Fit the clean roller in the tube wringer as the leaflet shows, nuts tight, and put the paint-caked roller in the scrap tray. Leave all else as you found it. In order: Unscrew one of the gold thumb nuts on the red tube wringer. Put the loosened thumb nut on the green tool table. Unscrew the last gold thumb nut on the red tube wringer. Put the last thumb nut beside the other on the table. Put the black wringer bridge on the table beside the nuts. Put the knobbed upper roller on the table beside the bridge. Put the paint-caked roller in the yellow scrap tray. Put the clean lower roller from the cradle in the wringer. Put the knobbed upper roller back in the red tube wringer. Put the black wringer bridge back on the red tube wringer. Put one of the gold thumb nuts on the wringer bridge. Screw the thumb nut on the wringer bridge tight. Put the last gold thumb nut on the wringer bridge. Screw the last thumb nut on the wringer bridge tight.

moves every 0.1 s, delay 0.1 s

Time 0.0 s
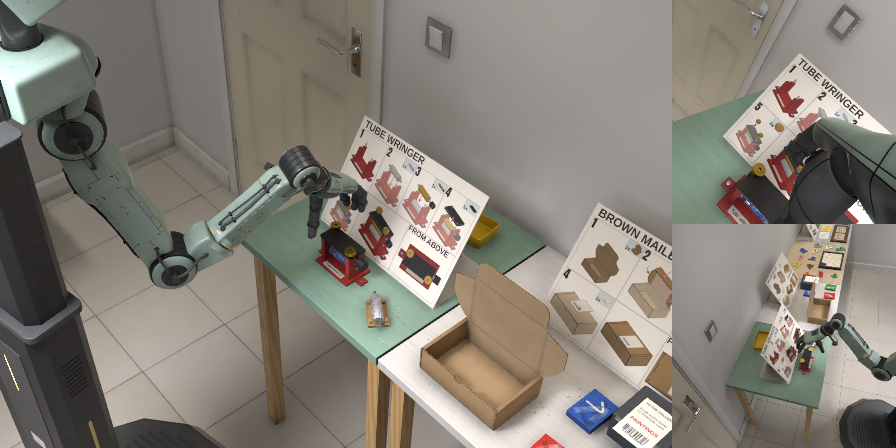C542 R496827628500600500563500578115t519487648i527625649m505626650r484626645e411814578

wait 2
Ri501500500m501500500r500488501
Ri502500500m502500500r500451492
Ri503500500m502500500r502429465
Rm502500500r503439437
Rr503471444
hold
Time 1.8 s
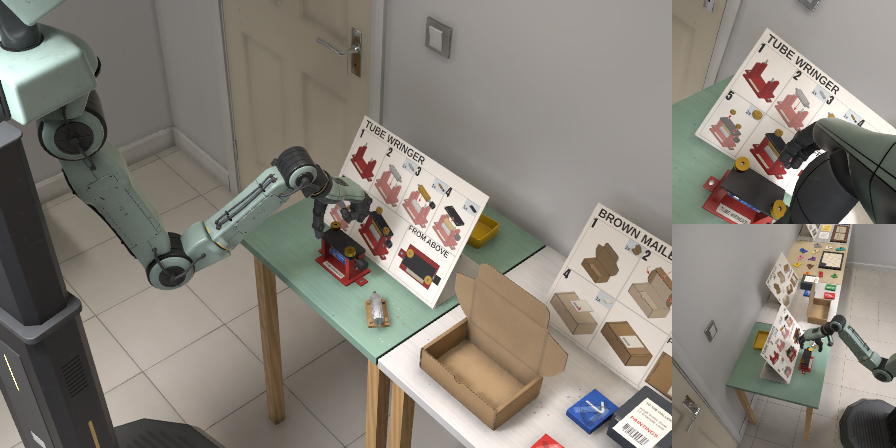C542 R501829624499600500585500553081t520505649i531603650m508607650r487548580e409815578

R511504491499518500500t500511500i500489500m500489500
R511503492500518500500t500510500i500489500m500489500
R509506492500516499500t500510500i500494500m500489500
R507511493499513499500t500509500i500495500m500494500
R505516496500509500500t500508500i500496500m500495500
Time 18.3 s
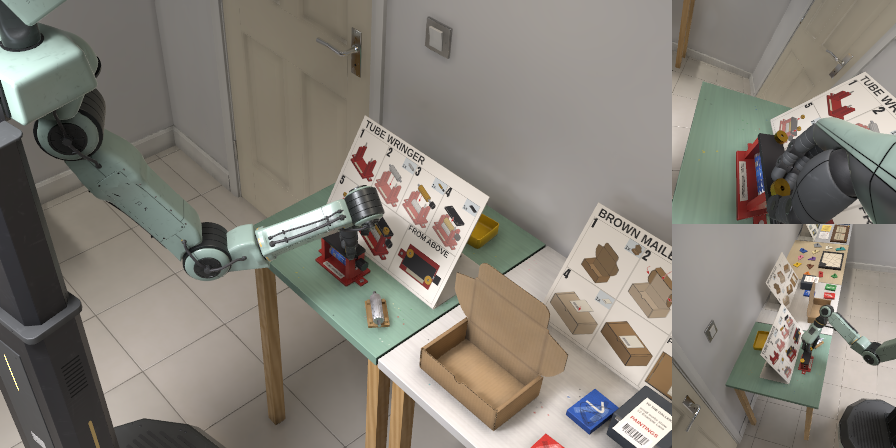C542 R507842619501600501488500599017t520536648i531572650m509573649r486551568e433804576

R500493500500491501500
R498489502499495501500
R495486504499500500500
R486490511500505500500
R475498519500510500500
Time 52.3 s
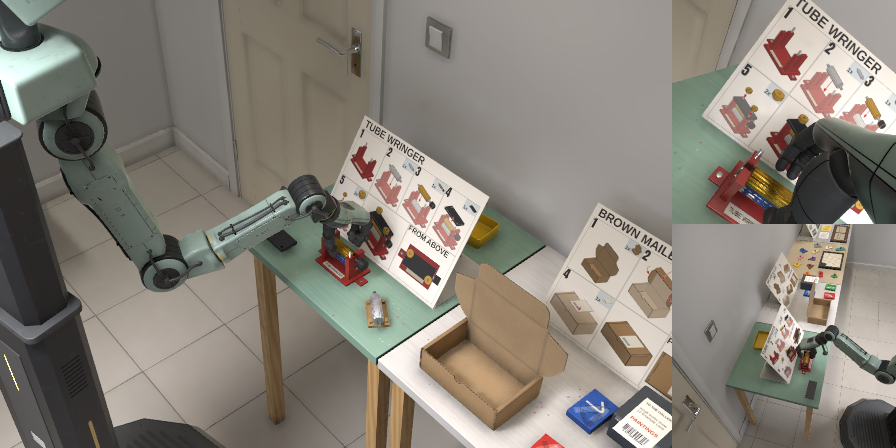C542 R504851629500600499577500564046t519524649i531589650m508589650r487548580e405816577

Rt501513498i499494499m500494499r500500498
Rt500501500i500499500m500499500r500500501
R500500500t500503500i500498500m500498500r500500501
Rm500500501r500500501
Rt500503500i500496500m500495500
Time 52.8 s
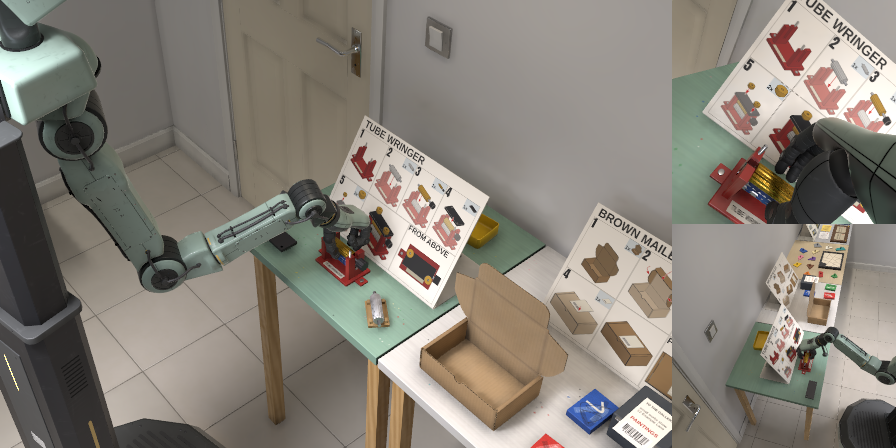C542 R504853629500600500577500564038t520528649i531585650m508585650r487548580e405816577

Rt500504500i500495500
Rt500504500i500495500m500494500
Rt500504500i500495500m500495500
Rt500504500i500495500m500495500
Rt500504500i500495500m500495500
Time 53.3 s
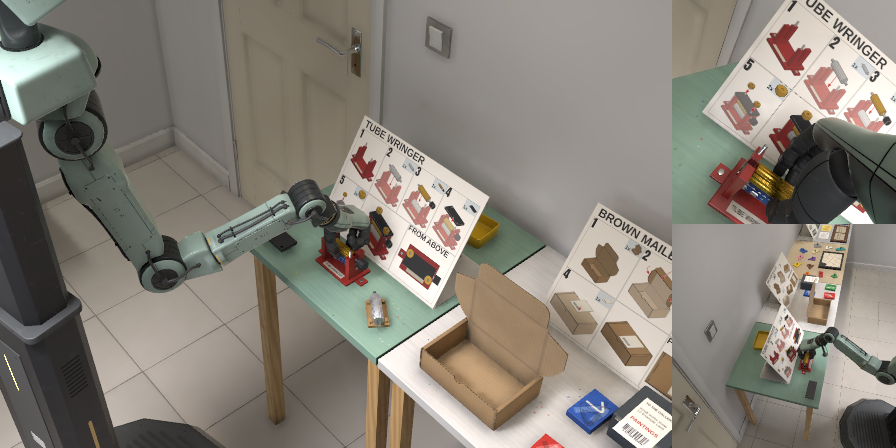C542 R504853629500600500577500564025t520533649i531577650m508577650r487548580e405816577

Rt500499500i500495500m500499500
Rt500503499i500499499m500498499
Rt500510498i499496499m500495498r500500498
Rt501518495i499493497m500492496r500500496
Rt502519495i499492498m499491497
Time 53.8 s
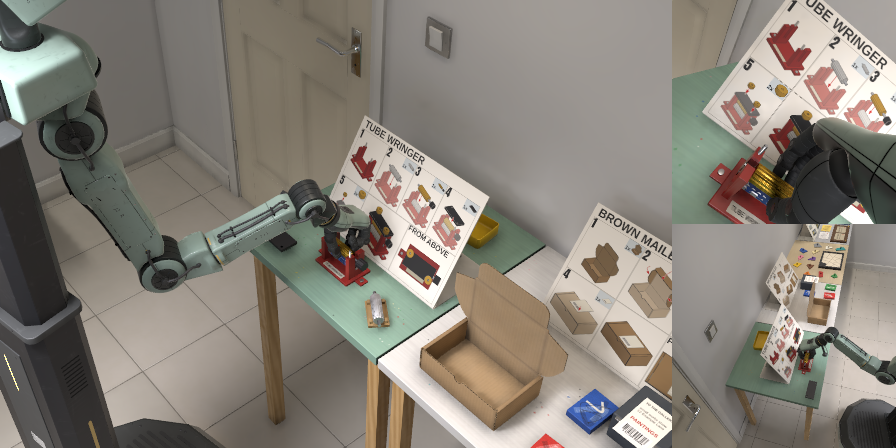C542 R504853629500600500577500564021t520535649i531575650m508575650r487548578e405816577

R499498500t502519494i499491497m499490496r500500496
R500490500r500500497
R500481500r500500497
R500472500r500501497
R499468501
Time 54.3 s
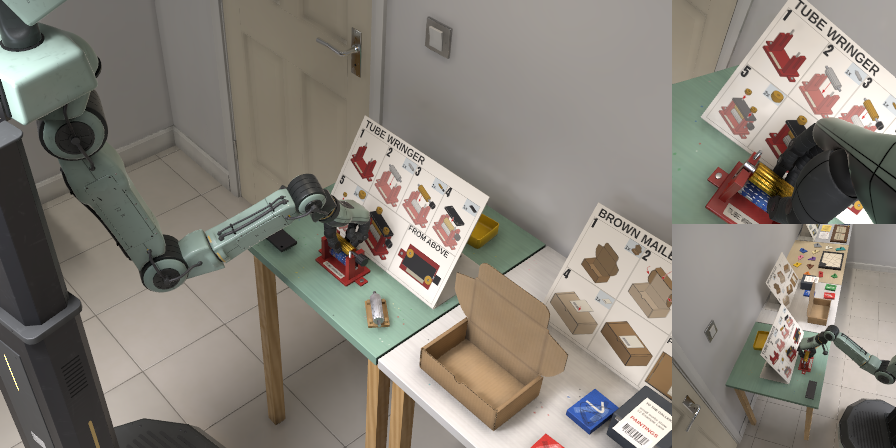C542 R503845629501600500577500564020t520536648i531575650m508575650r487549573e407815577

R494471509r500501497
R487477518
R479487529r500501497
R473495538
R469499542
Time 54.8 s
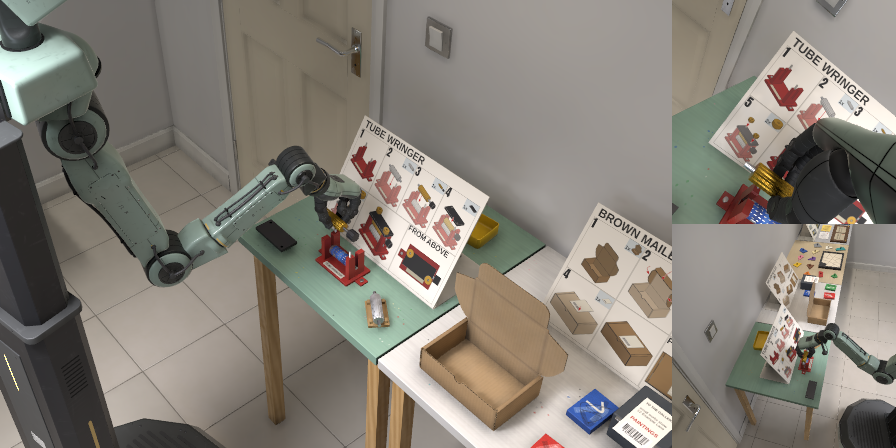C542 R496836638500600500577500564020t520536648i531575650m508575650r487550569e407815580

R468500544t501518495r500502499
R467500544
R469502542
R475517534
R483533523
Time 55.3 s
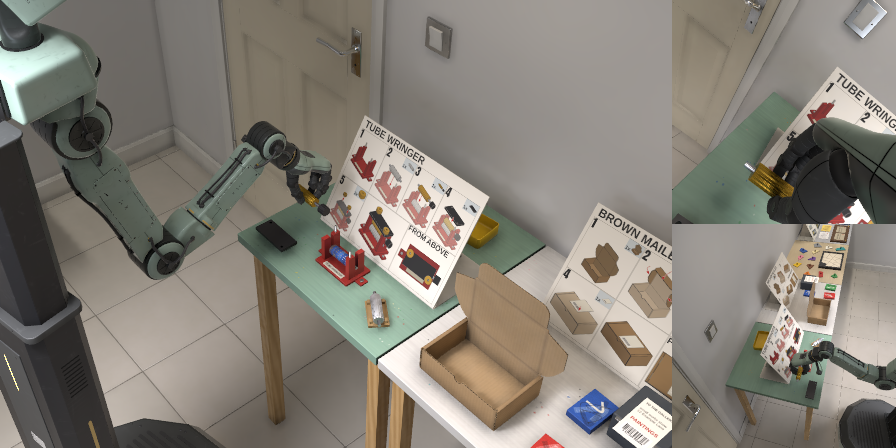C542 R478839663501600499577500564020t520535648i531575649m508575650r487552568e401816587

R491542511
R498543503
R500540499
R500532499
R500523499501500500500
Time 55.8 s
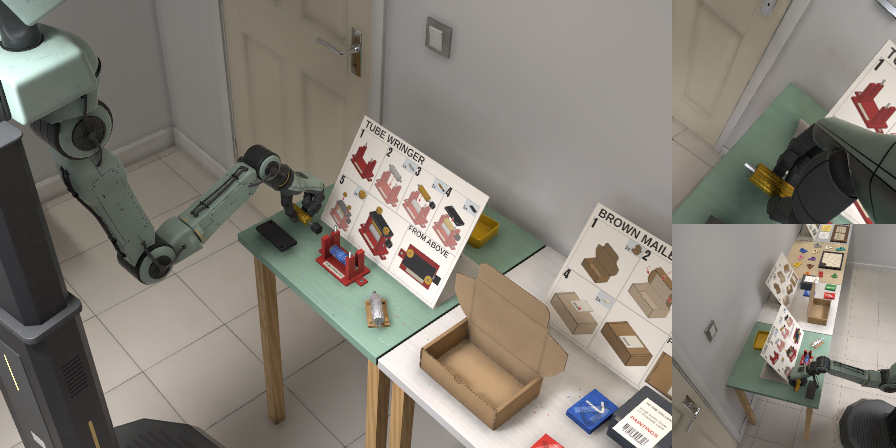C542 R476860666500600499577501564020t520535648i531575649m508575650r487552568e396817584

R501516499
R501508499
hold
hold
Rt501514496i499493498m500493497
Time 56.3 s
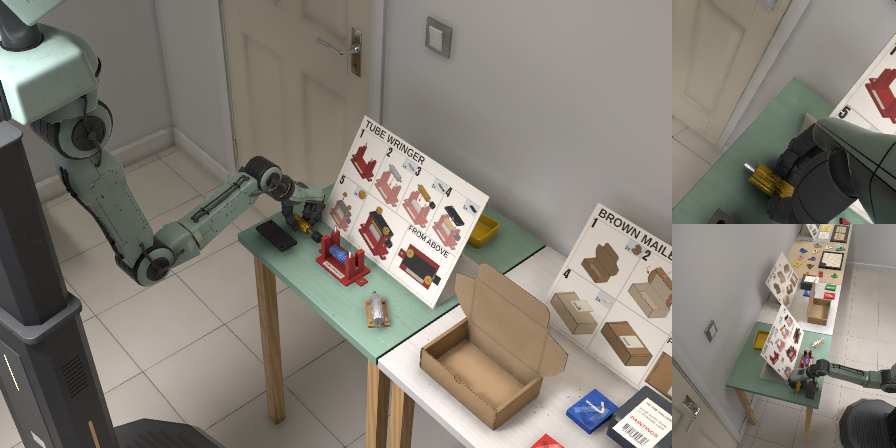C542 R476864666500600500576500564020t520535648i531575649m508575650r487552568e396817583

Rt500505499i500498499m500498499
R500498500t500499500i500501500m500501500
hold
R500498500t500499500i500501500m500501500
R500498500i500501500
R500496500t500498500i500503500m500503500
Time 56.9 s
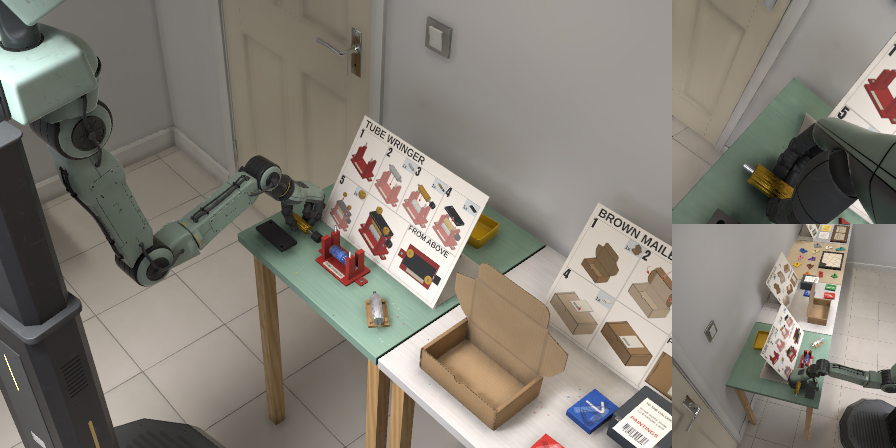C542 R476864666500600500577500564025t520533649i531577650m508577650r487552568e396817583

R500495500t500493500i500507500m500507500r500498503
Rt500492500i500509500m500509500r500497507
Rt500495500r500497508
Rr500498508
hold
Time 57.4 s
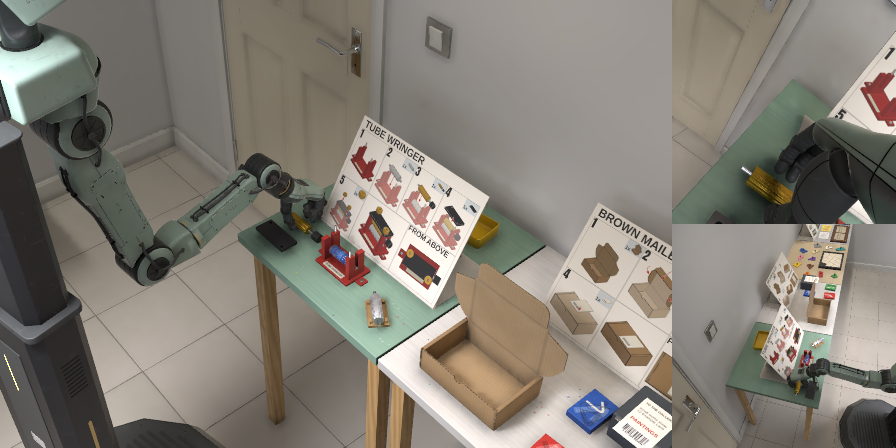C542 R476862666500600500577500564041t519526649i531586650m508586650r487549575e396817583

Rr500500503
R500495500r500500502e499496499
R500488500e499488499
R500481500e500481500
R500476499e500479500
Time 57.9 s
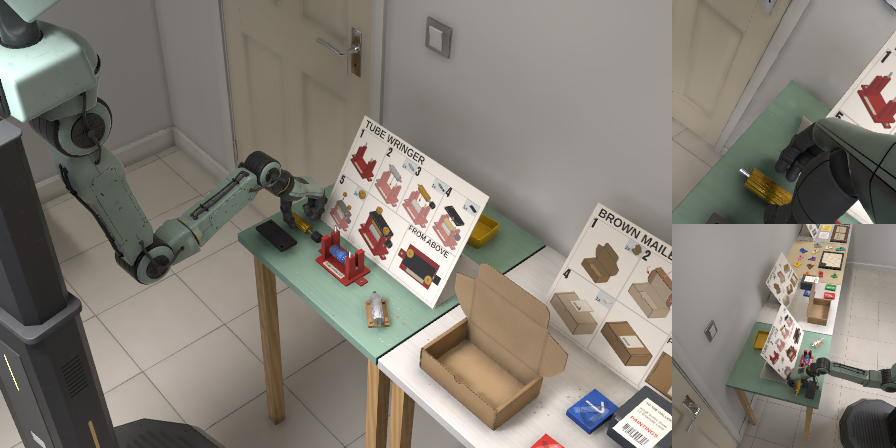C542 R476859666500600500577500564041t519526649i531586650m508586650r487548580e396812583

R500474500e500479500
R500477500e500479500
R500479500e500479500
R500480500e500480500
R500480500e500480500
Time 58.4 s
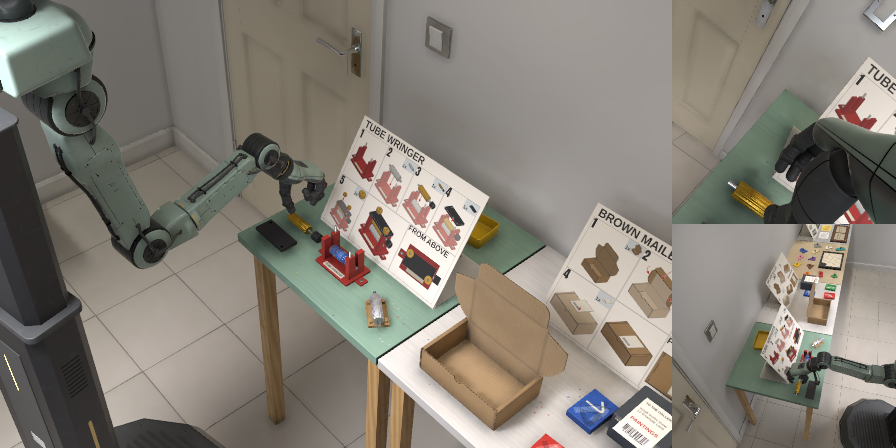C542 R476846666500600500577500564041t519526649i531586650m508586650r487548580e396801583

R500483500e499480499
R500490500e499483499
hold
hold
hold
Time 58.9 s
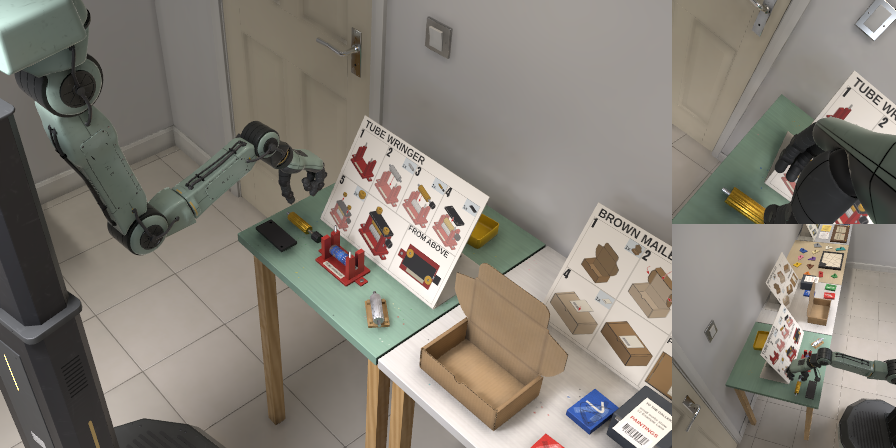C542 R476840666500600500577500564041t519526649i531586650m508586650r487548580e396794583

hold
hold
R500486500t500501500i500499500
R501474498
R508473488
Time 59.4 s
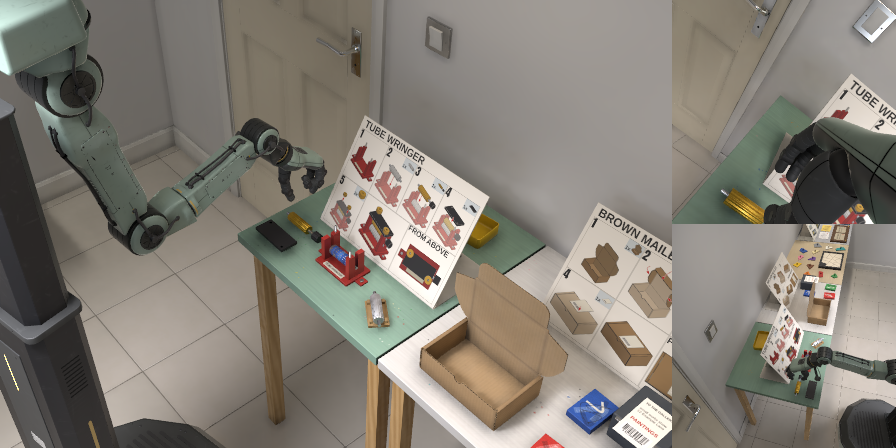C542 R476834666500600500577500564040t519526649i531586650m508586650r487548580e396794583

R517481476
R525493466
R530504460
R531510457
R530511458
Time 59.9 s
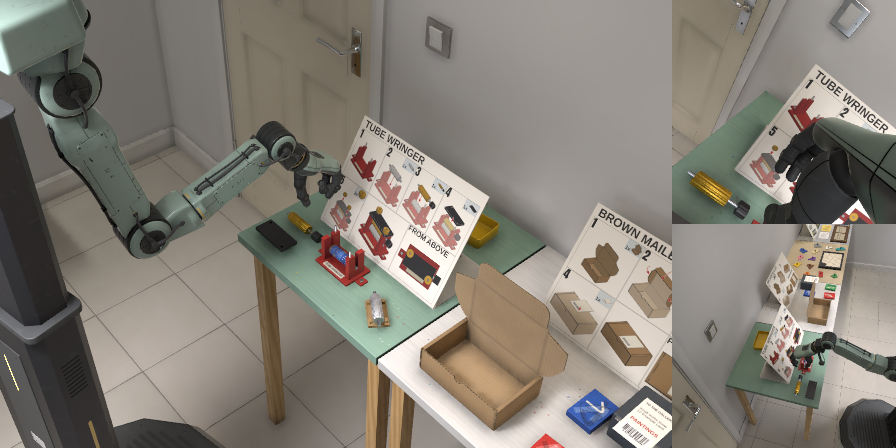C542 R490832647500600500576500565040t519527649i531585650m508586650r487548580e399794580

R527509462
R523508468
R516510478
R510511487
R504507494
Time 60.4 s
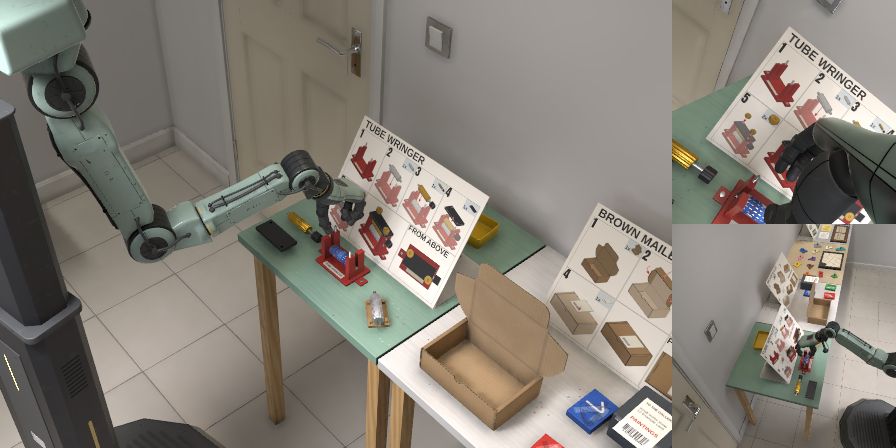C542 R501837632500600500576500565040t519527649i531585650m508586650r487548580e402794577

hold
hold
hold
hold
R501511501
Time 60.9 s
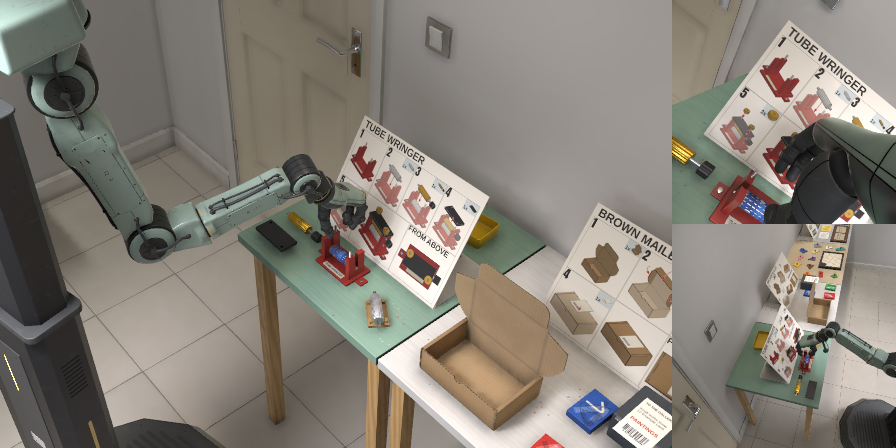C542 R501838632500600500576500564040t519527649i531585650m508586650r487548580e402794577

R500522501
R500529500
R500530500
R500527500
R500523500
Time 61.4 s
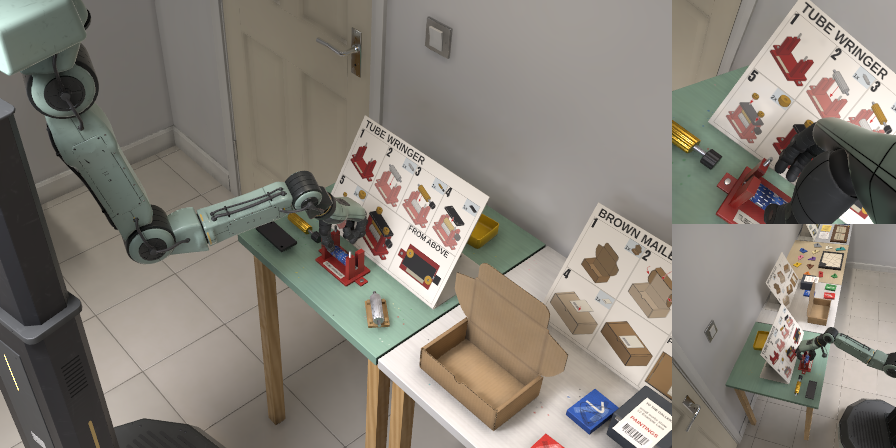C542 R501851632500600500576501564040t519527649i531585650m508586650r487548580e402794577

R500518500
R500514500
R499508500
hold
hold
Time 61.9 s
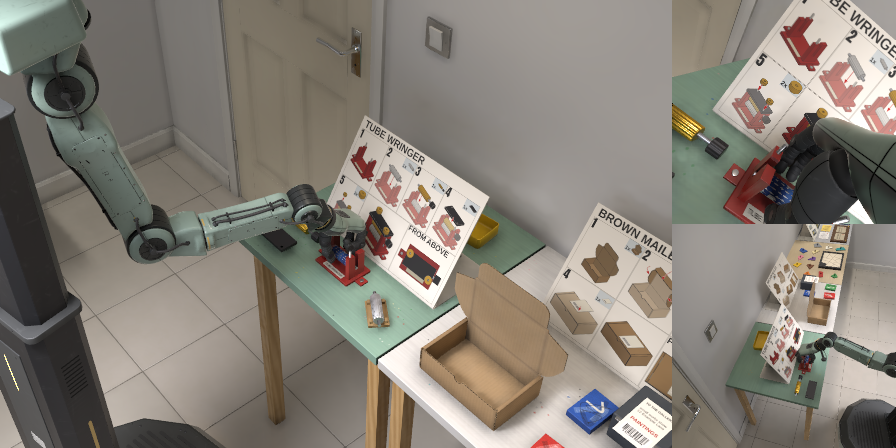C542 R501859632500600500577500564040t519527649i531585650m508586650r487548580e402794577

R500500500
Rt500501500m500498500
Rt500505500i500496500m500495500
hold
Rt500504500i500496500m500495500
Rt500504500i500496500m500495500
Rt500504500i500496500m500495500
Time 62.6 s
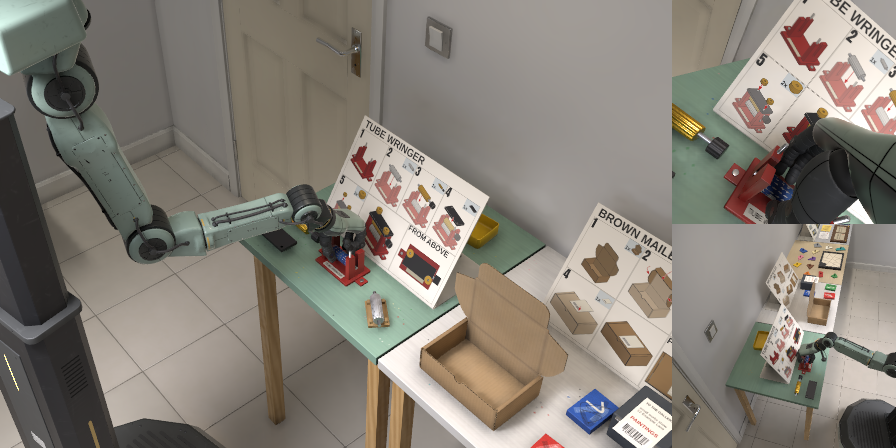C542 R501859632500600500577500564030t520532649i531581650m508580650r487548580e402794577

Rt500504500i500496500m500495500
Rt500501500i500496500m500495500
Rt500499500i500496500m500499500
Ri500496501
Rt500502499i500501500m500498499
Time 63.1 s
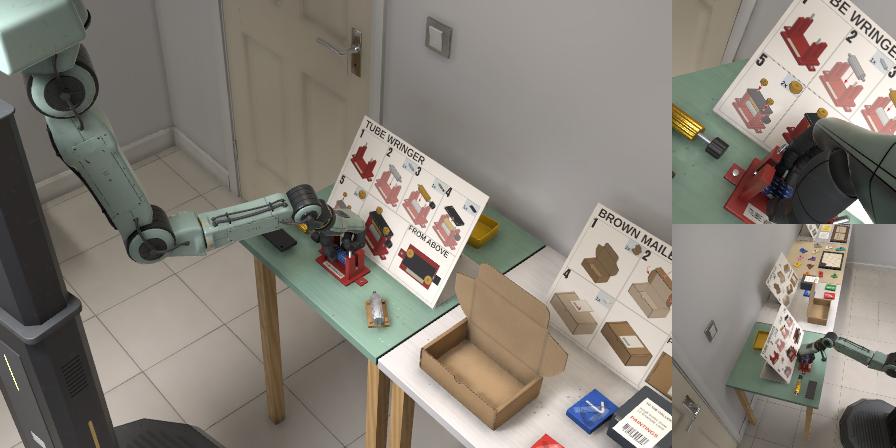C542 R501859632500600500577500564024t520533649i531576650m508576650r487548580e402794577

Rt501510498i499498499m500495498r500500498
Rt501517496i499495498m499492497r500500496
Rt502520494i498491497m499490496
R500498500r500500496
R500490500t501518495r500500497
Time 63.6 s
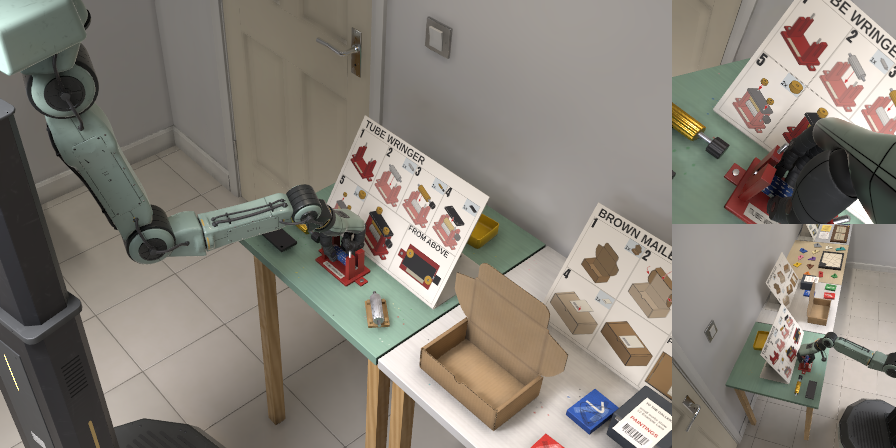C542 R501859632500600500576500564020t520536648i530575650m508575650r487548576e402794576

R500481500m500490496r500500497
R500473500r500501497
R500467500r500501497
R501466500500500500500
R503466501500499500500m499490496r500501497
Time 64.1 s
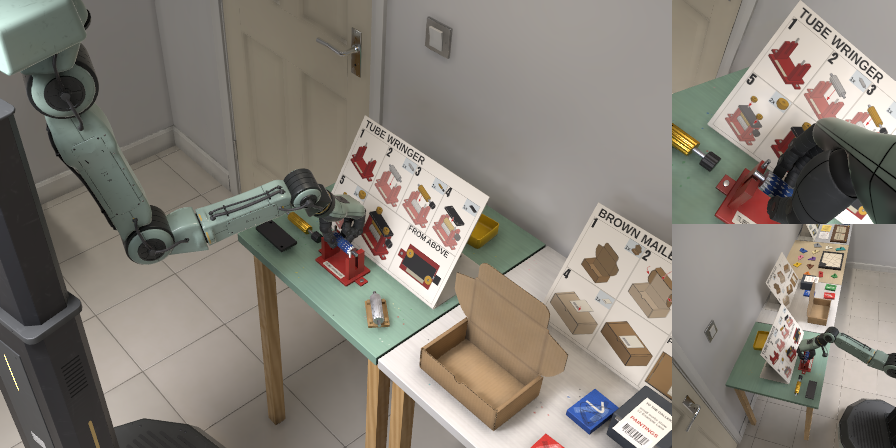C542 R501844632501600500576500564020t519535648i530575650m508575650r487549571e401794576

R507466502501498500500
R511464504501497499500
R517461506501496498500r500501498
R522457508502494498500
R526454509503493498500
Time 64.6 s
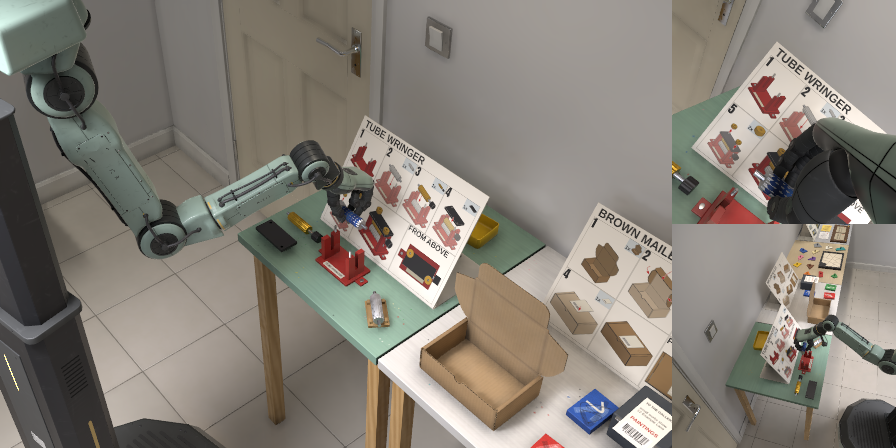C542 R508823635503600503572496570020t519535648i530575650m508575650r487551568e411791579

R528454509503493498500
R531456511503493498500
R533459513503493497500
R535462515503493497500
R537465517503493497500
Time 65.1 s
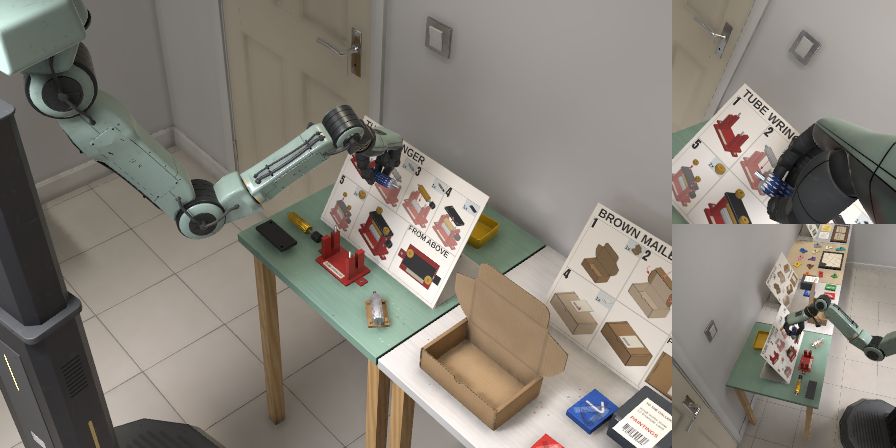C542 R526800642507599509561489578020t519535648i530575650m508575650r487551567e433781585

R540470519503493498500
R541475520503493498500
R539482519503494498500
R535490518502496498500
R528495514501497498500
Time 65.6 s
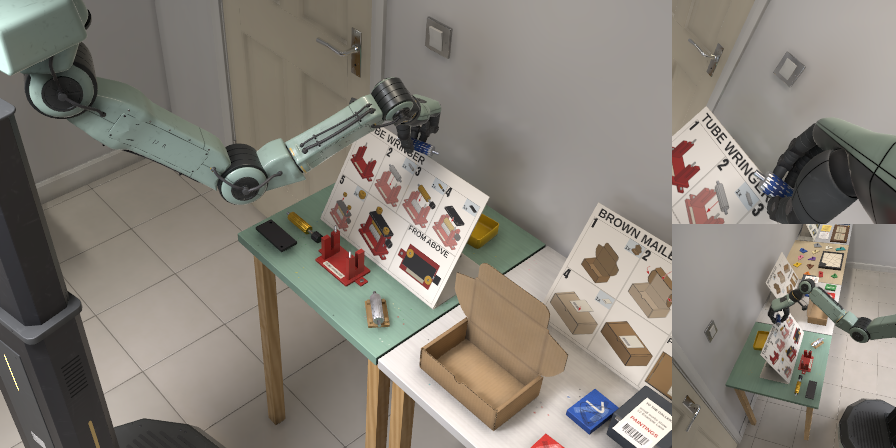C542 R547788653508599514551484585020t519535648i530575649m508575650r487551567e453762591

R520496511501498498500
R510498505
hold
R500500500
hold
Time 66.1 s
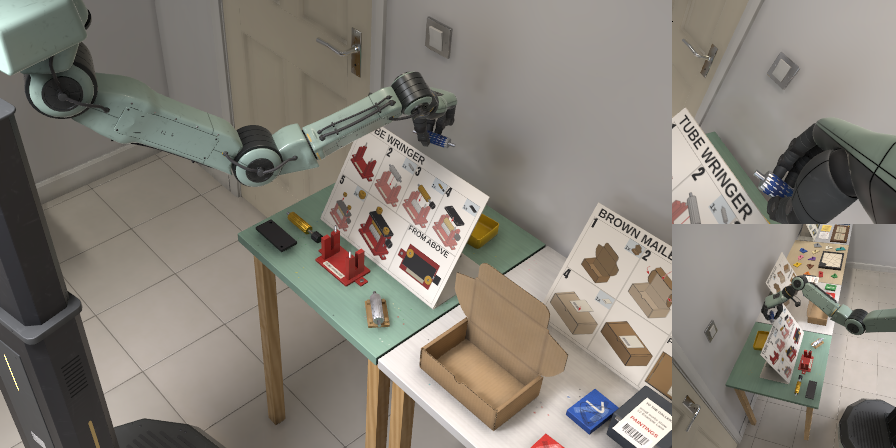C542 R553787656509598515549483585020t519535648i530575649m508575650r487551567e458756593

hold
hold
R499500501
B500500499
R498500501 B500500497
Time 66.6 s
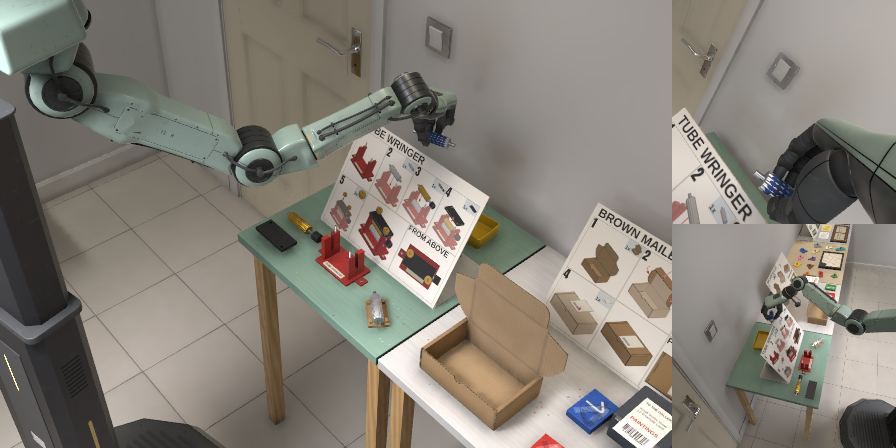C542 R553788656509598515549483585020t519535648i530575649m508575650r487551567e458757593

R498500501500499500500 B501500496
R498499502 B501500495
R498499504 B501500494
R496500506500499500500 B501500493
R495499507 B501500492
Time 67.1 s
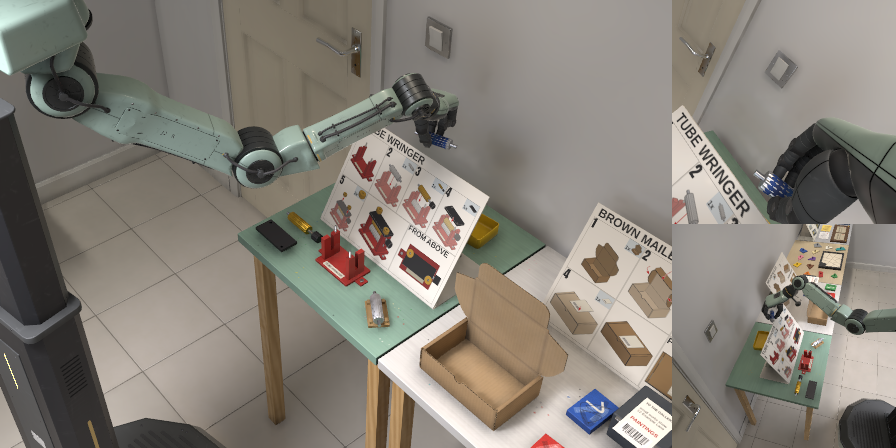C542 R554788654509598515550483585020t519535648i530575649m508575650r487551567e458757592

R494499508500499500500 B501500492
R493500508500498500500 B501500491
R493500510t500518495i500492498r500501500 B501500489
R493500510500498500500 B501500488
R492499512500498500500 B501500488
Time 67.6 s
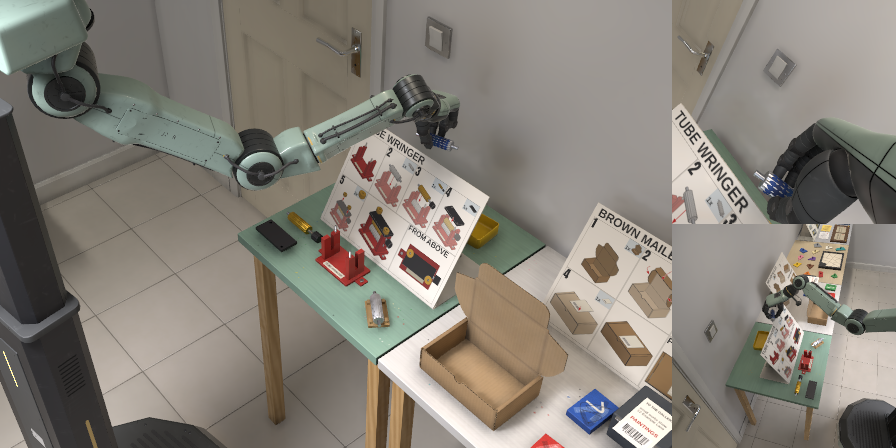C542 R555788653509598515550483585020t519535648i531575650m508575650r487552567e459758591

R490499514501498500500 B502500487
R490499515500497500500 B502500486
R490500515500497500500 B502500485
R489499516500497501500 B502500485
R488499517500497501500 B502500484
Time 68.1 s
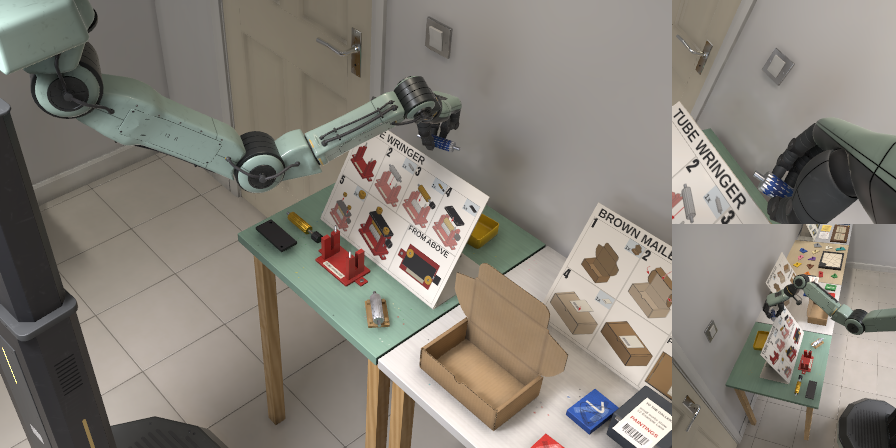C542 R555788652509598515551483584020t519535648i531575650m508575650r487552567e459759591

R488499519500497500500 B502500483
R487500519500497500500 B502500482
R486500520500497500500 B502500481
R486500521501496500500 B503500481
R485500522501496500500 B503500480
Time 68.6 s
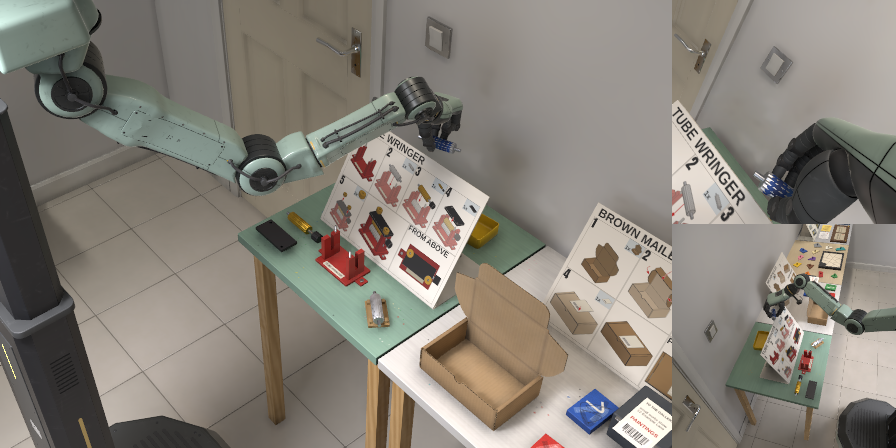C542 R555788651509598515552483584020t519535648i531575650m508575650r487552567e460760590

R485499523500496500500 B503500479
R485499524500496500500 B502500479
R484499524500496500500 B502500479
R482500525500496500500 B503500478
R483499525500496500500 B503500477
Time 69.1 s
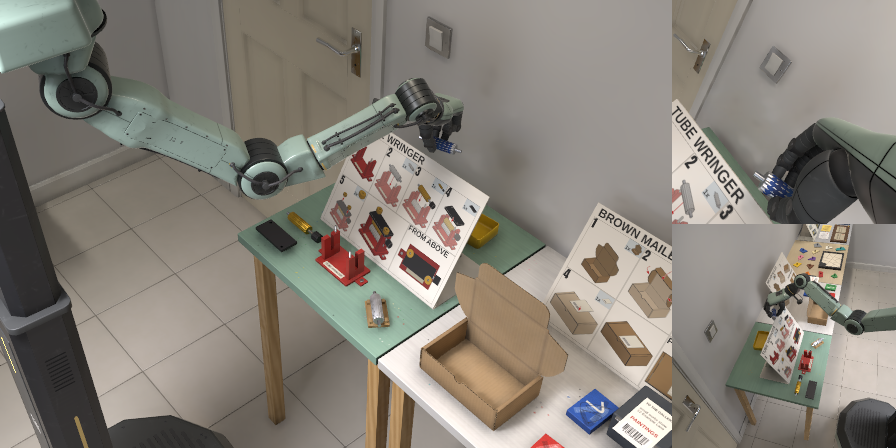C542 R556787650509598515552482584020t519535648i531575650m508575650r487552567e461762589

R483500526500495500500 B503500477
R483500527500495500500 B503500477
R482499528500495500500 B503500476
R482499528500495500500 B503500476
R482499528501496500500 B503500476
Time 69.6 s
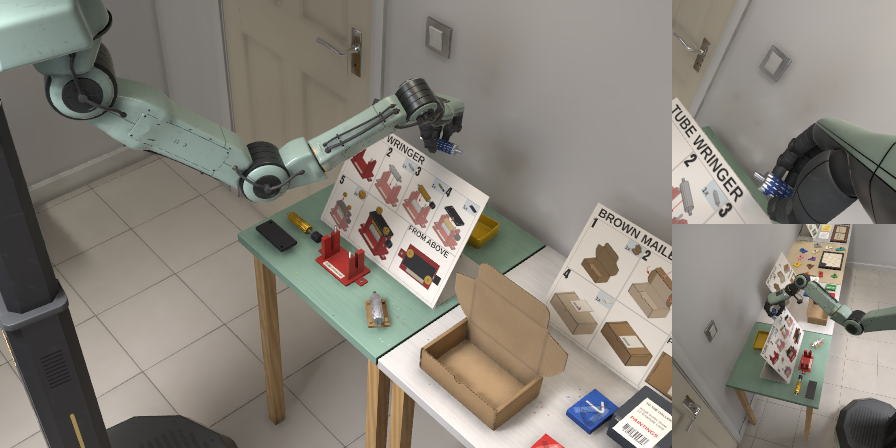C542 R556787649510598514552483584020t519535648i531575650m508575650r487552567e462764589

R481500529501495500500 B503500475
R481500529500495500500 B503500475
R481499529500495501500 B503500475
R480499530500495501500 B503500475
R480500530500495500500 B504500475
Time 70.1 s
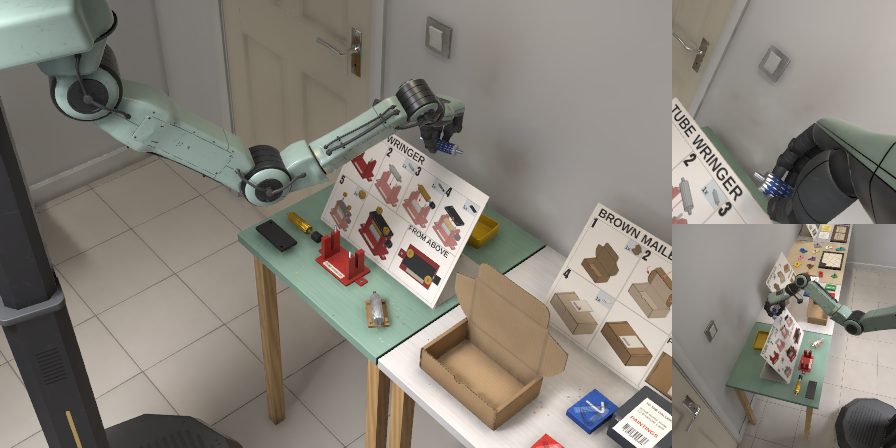C542 R556787649509598515552483583020t519535648i531575650m508575650r487552567e462765588

R481500530500495500500 B504500475
R481499531501495500500 B503500475
R481499530501495500500 B503500475
R480499529500495500500 B503500475
R480499530500495500500t502518495 B503500476
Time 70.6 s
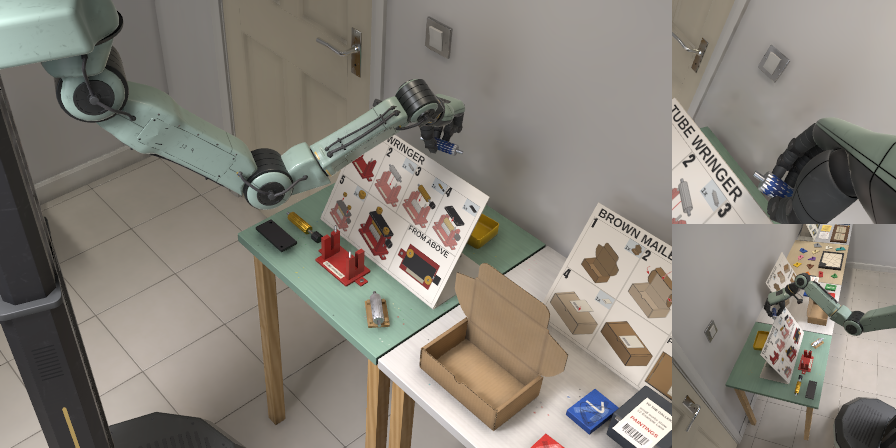C542 R557787649510598515552482583020t519535648i531575650m508575650r487552567e463767587

R481500530500495500500 B503500476
R481500530500495500500 B503500476
R482500529500495500500 B503500476
R482499528500495500500 B503500476
R481499528501495500500 B503500476
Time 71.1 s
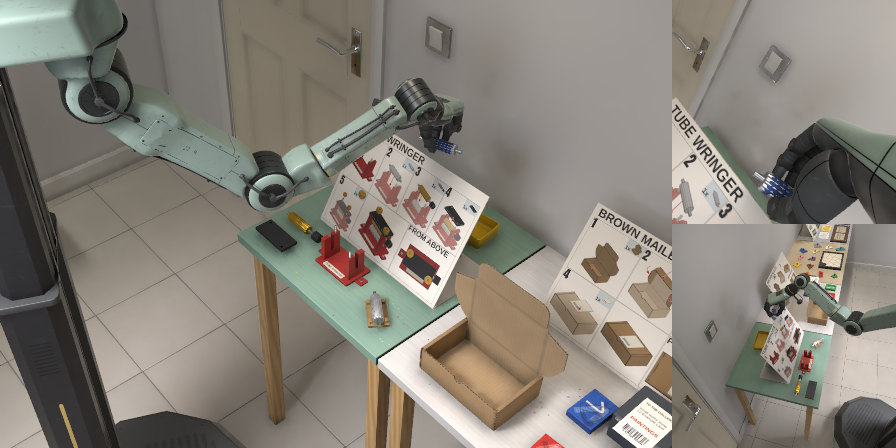C542 R556788650510598514552483584020t519535648i531575650m508575650r487552567e464768587

R482499528501495500500 B503500477
R482499529500495500500 B503500478
R482500528500495501500 B503500478
R482500527500495501500 B503500479
R483500526500496500500 B503500479
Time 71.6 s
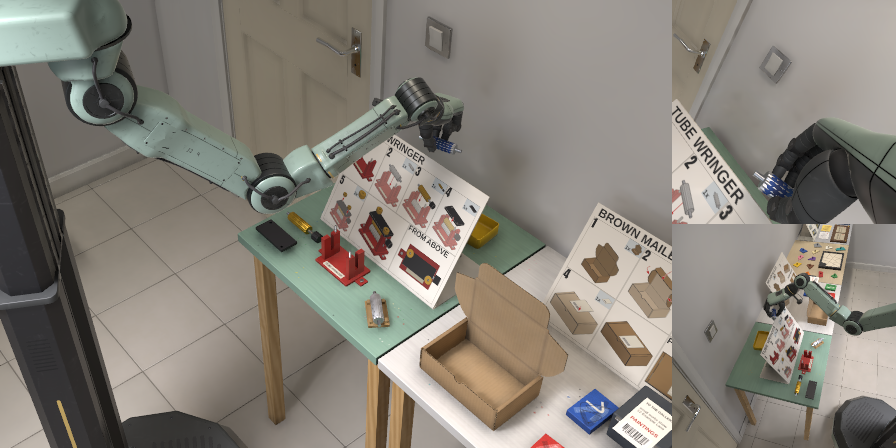C542 R556788650509598515551483584020t519535648i531575650m508575650r487552567e465769586

R484499526500496500500 B502500480
R484499525501496500500 B502500480
R484499525501496500500 B502500481
R484500523500496500500 B503500482
R485499523500496500500 B503500483
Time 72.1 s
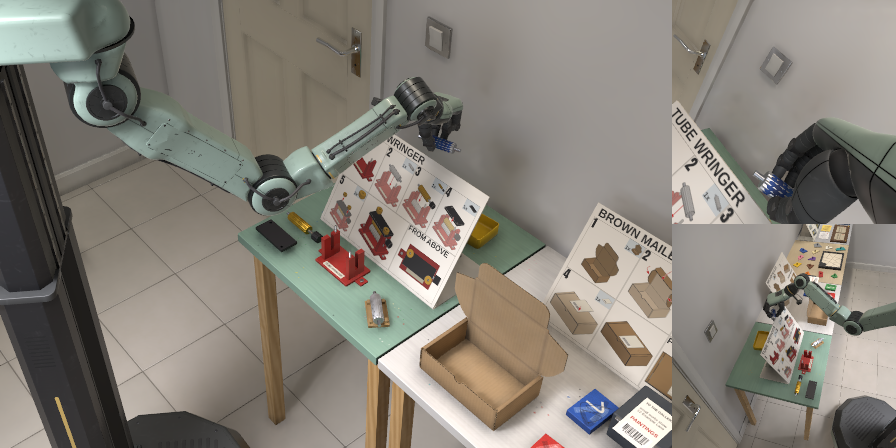C542 R555787651509598515551482584020t519535648i531575650m508575650r487552567e465769586

R486500522500496500500 B502500483
R487500521500496500500i498491497 B502500484
R487499519500497500500 B502500485
R487499519500497500500 B502500485
R488500518500497500500 B501500486
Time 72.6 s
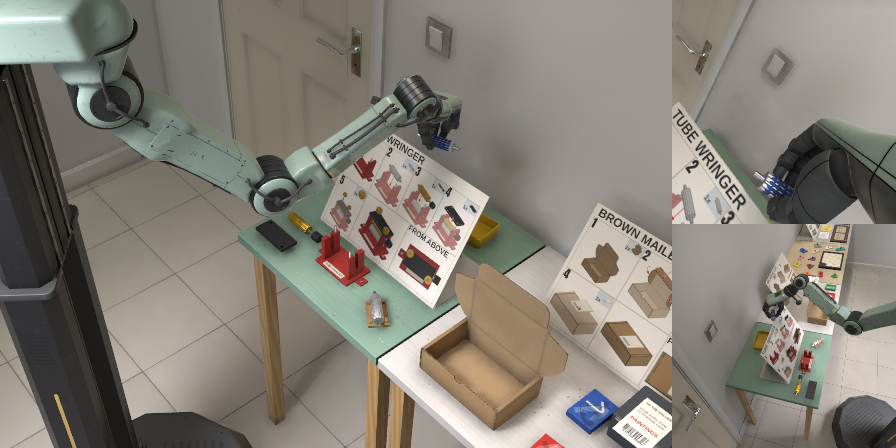C542 R555788652509598515551483584020t519535648i530575650m508574650r487552567e465770586

R489499517501497500500 B501500487
R489499517501497500500 B502500488
R489499516500497500500 B502500489
R491500514500497500500 B501500490
R492499513500498500500 B501500491
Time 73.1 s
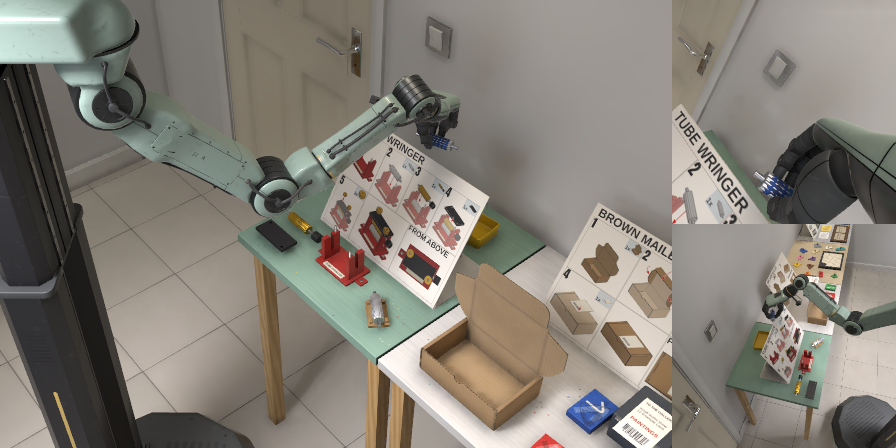C542 R554788654509598515550482585020t519535648i530575650m508574650r487552567e465770586

R492499512500498500500 B501500492
R493499511500498500500 B501500493
R494500510 B501500494
R495499509500499500500 B501500495
R495499507500499500500 B500500496
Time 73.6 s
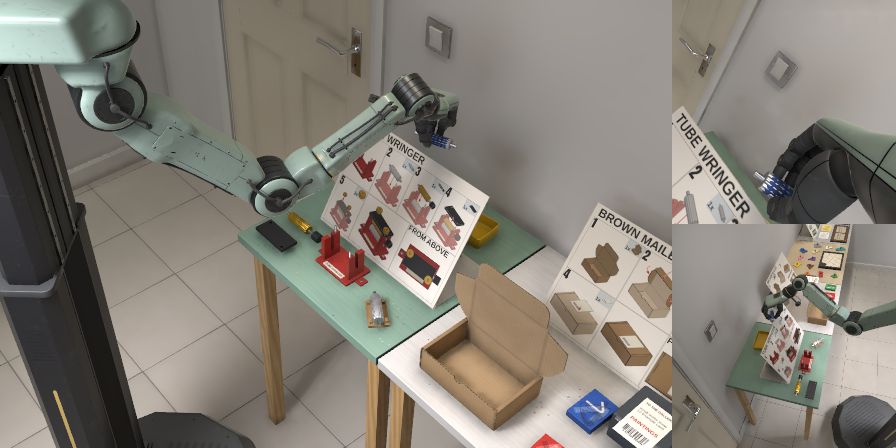C542 R554788655509598515550483585020t519535648i530575650m508574650r487552567e466770586

R496499505500499500500 B500500497
R496500505500499500500 B500500498
R497499504
R499499500
R500500498 B501500501
